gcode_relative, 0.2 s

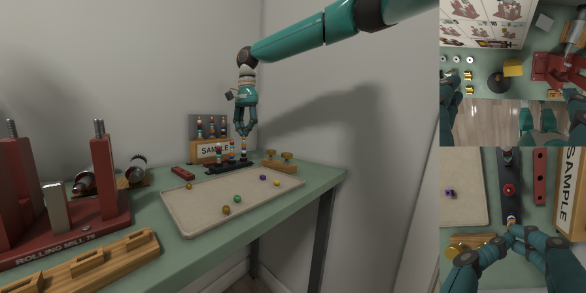R 548 -418 903, 1 0 -100, 100 2 1, 0, tips 0 -5 145, 12 4 146, -12 5 146. L 508 226 1079, 0 0 -100, 0 -100 0, 126, tips 0 75 145, 12 -74 147, -12 -74 147. Base. Head -34 10. Camera 169 -52 945, 81 -55 -18, -56 -83 0

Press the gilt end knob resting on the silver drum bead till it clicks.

T1 G91 G1 X-0.3 Y-0.8 Z-3.1
